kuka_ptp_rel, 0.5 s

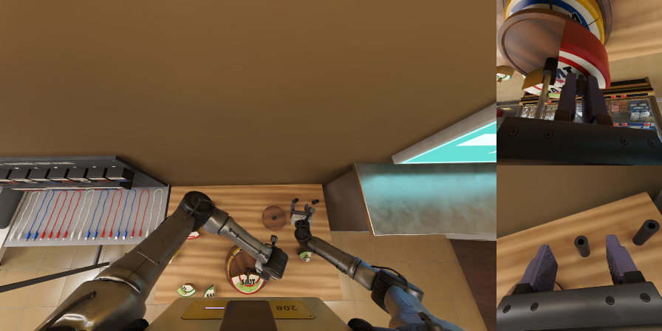R joints -3 35 -60 81 -63 -50 -60, 332 -274 971, 86 -12 -50, -14 -99 0, 64. L joints 41 -5 -124 98 55 -77 -87, 65 -67 1068, -27 15 -95, -46 -89 0, 12. Torso joints 756. Base. Head 0 69. Camera 216 0 1879, 36 0 -93, 0 -100 0

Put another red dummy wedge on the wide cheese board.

R: PTP_REL {A1 0.00, A2 0.05, A3 0.01, A4 0.06, A5 0.04, A6 0.00, A7 -0.05}
L: PTP_REL {A1 -0.87, A2 1.67, A3 -1.52, A4 0.67, A5 -2.00, A6 1.11, A7 0.54}
L: GRIP(0.3)
